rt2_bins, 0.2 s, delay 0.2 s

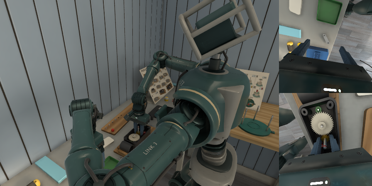R 343 16 906, -1 0 -100, 100 1 -1, 28. L 327 366 1028, 0 0 -100, -100 -1 0, 99. Base. Camera -48 632 1494, 48 -76 -43, -84 -54 1

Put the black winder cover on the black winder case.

0 128 128 135 128 128 128 170 128 128 128 128 128 128 26 128 128 128
